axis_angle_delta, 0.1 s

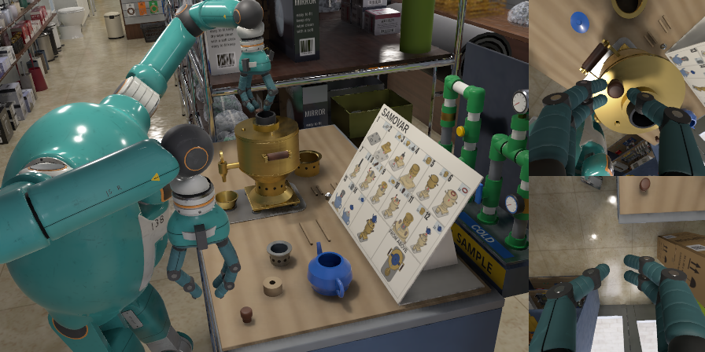R 360 -383 213, 0 0 -100, 93 36 0, 18, tips 0 -18 146, 12 17 147, -12 17 147. L 353 281 269, 6 -5 -100, 87 -48 7, 25, tips 0 21 146, 12 -20 146, -12 -20 147. Base. Camera 564 -986 727, -15 87 -46, 99 13 -7

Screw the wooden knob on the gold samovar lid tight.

right position: 0.0 0.0 0.0; gripper: 1.8; index: 0.0 0.0 0.0; middle: 0.0 0.0 0.0
left position: -0.1 0.0 -0.2; rotation: 0.00 0.00 1.00 27.0; gripper: 2.4; thumb: 0.0 0.0 0.0; index: 0.0 0.0 0.0; middle: 0.0 0.0 0.0
